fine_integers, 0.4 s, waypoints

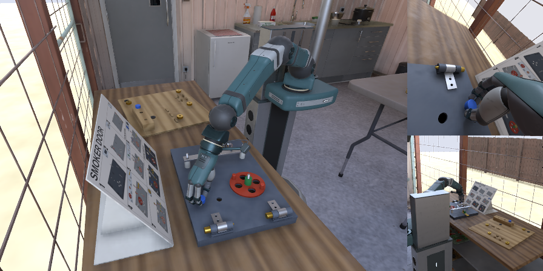R 494 -632 50, 0 0 -100, 55 -84 0, 18, tips 15 31 124, 23 64 125, 6 64 125. Base. Camera 974 -803 581, -80 29 -53, 33 94 1
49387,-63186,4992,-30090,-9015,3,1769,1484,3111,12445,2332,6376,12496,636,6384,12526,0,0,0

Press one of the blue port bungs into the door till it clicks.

49394,-63193,3846,-30070,-9026,-11,114,1884,6911,10545,2132,4476,11796,528,4276,11512,-4,0,-1
